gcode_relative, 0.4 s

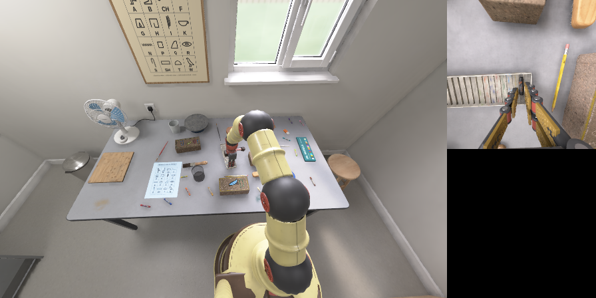R 634 106 30, -1 0 -100, -98 -18 1, 15. Base. Head -3 53. Camera 54 189 992, 60 -3 -80, -5 -100 0

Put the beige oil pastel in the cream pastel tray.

G91 G1 X-38.5 Y39.4 Z44.2 A0.1 B-0.1 C-13.7 S29.5
